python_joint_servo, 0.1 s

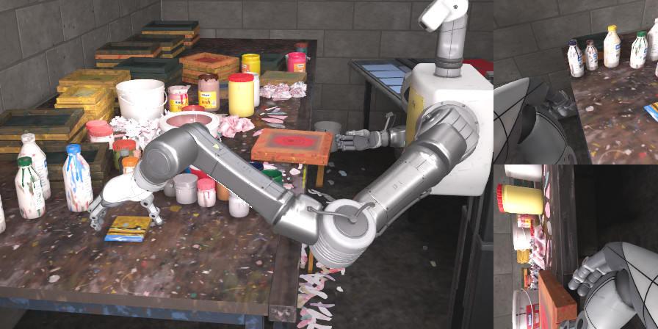R joints -26 24 54 74 -58 70 -148, 270 -673 19, 78 55 29, 60 -56 -57, 43, tips 14 21 134, 25 80 135, 6 81 135, -11 82 131. L joints 47 60 -14 84 72 -75 32, 749 440 211, 5 -42 -91, -99 -10 -1, 104, tips 9 10 133, 25 -112 135, 7 -113 135, -11 -113 131. Torso joints 742. Camera 367 1480 761, 12 -92 -37, -99 -13 -1
right.servo_j([-0.458, 0.420, 0.944, 1.291, -1.013, 1.219, -2.580])
right.gripper.move(0.043)
right.move_thumb(0.014, 0.021, 0.134)
right.move_index(0.025, 0.080, 0.135)
right.move_middle(0.006, 0.081, 0.135)
right.move_ring(-0.011, 0.082, 0.131)
left.servo_j([0.816, 1.043, -0.248, 1.470, 1.254, -1.308, 0.565])
left.gripper.move(0.104)
left.move_thumb(0.009, 0.010, 0.133)
left.move_index(0.025, -0.112, 0.135)
left.move_middle(0.007, -0.113, 0.135)
left.move_ring(-0.011, -0.113, 0.131)
torso.move(0.742)

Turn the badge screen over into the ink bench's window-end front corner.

right.servo_j([-0.418, 0.349, 0.946, 1.234, -0.935, 1.277, -2.580])
right.move_middle(0.006, 0.080, 0.135)
right.move_ring(-0.011, 0.081, 0.131)
left.servo_j([0.886, 1.036, -0.326, 1.377, 1.196, -1.314, 0.441])
